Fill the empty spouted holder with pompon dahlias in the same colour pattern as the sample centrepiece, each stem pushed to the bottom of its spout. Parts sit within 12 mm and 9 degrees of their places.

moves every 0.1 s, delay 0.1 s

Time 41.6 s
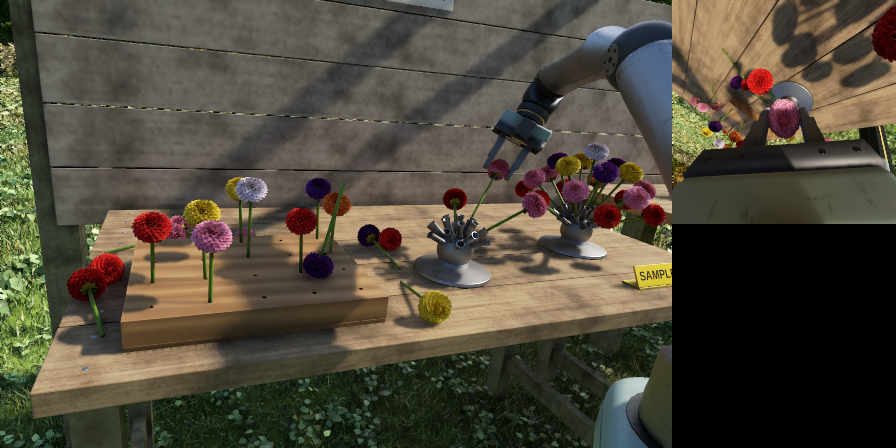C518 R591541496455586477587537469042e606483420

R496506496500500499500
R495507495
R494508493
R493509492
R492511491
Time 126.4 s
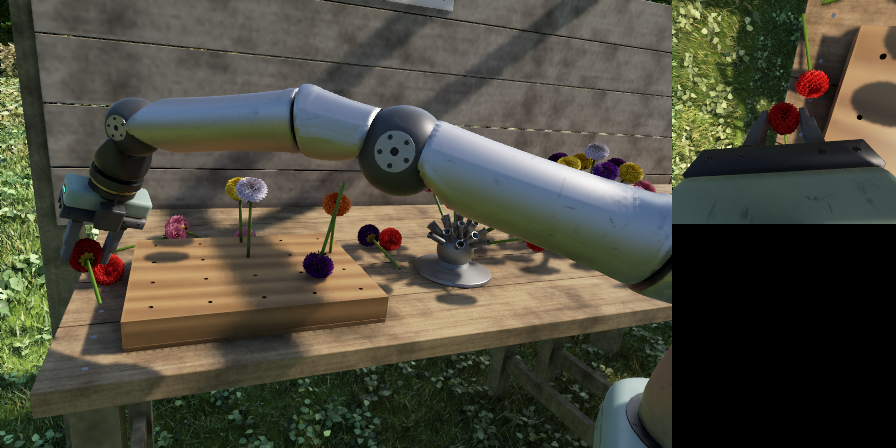C518 R406572412457590510576530558042e517517377

R507484502
R514470504500500500506
R521458507
R528452509501500500500
R532453509502500500500
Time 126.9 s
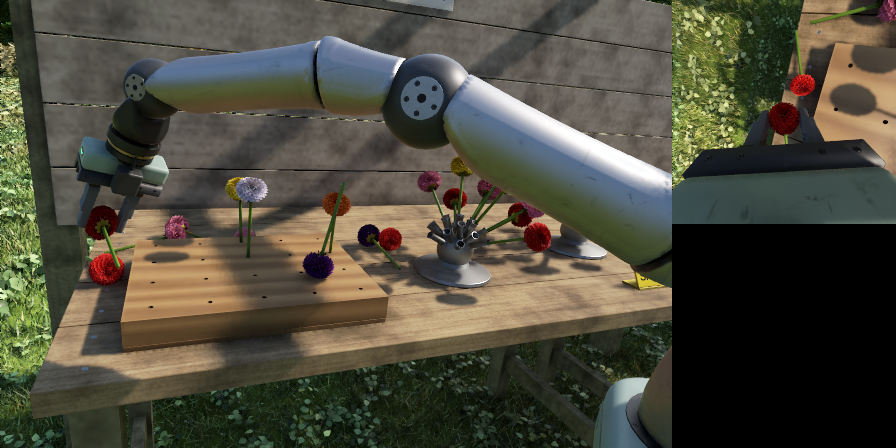C518 R413557415456589511575530559041e522503378

R535455510505501499500e532452498
R538457512508501498500
R540459512511500498500
R542460513513500498500
R544463513515499497500
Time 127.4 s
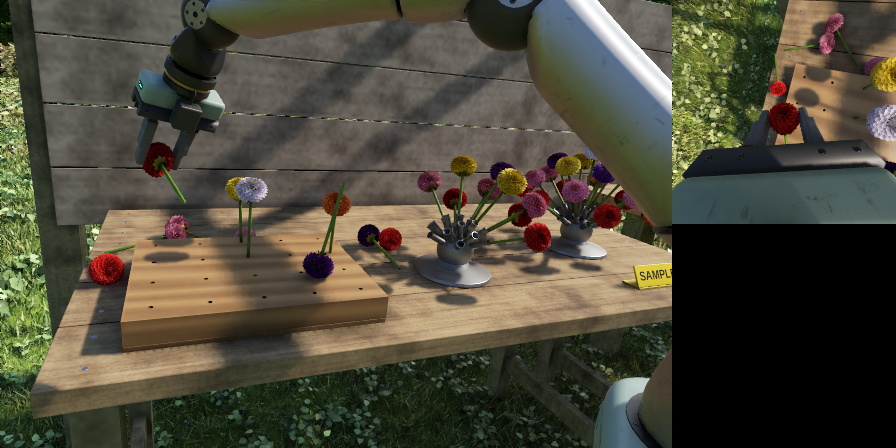C518 R434533421458587524576520562041e541476375

R546465513516498496500
R548468513518497495500
R550471514519495494500
R550477514519493493500
R551482514519492493500
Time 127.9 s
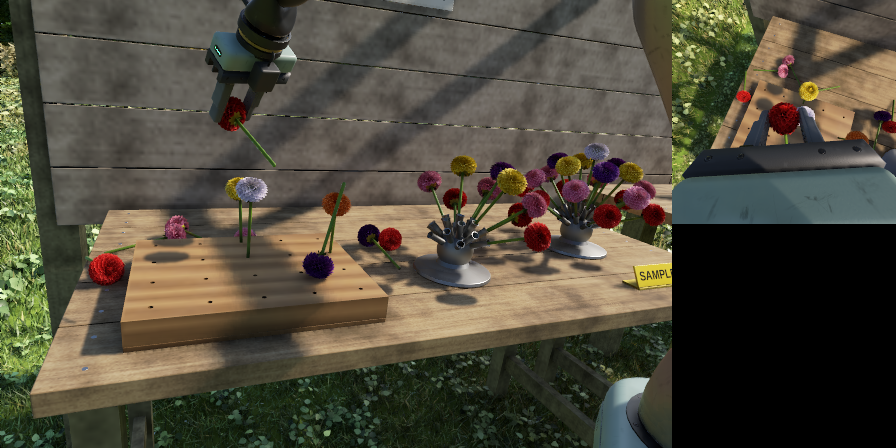C518 R460515429461578550572492569041e562457363

R551490514519489492500
R551497514518487491500
R550507515515486491500
R547516515513484491500
R543526515511483492500
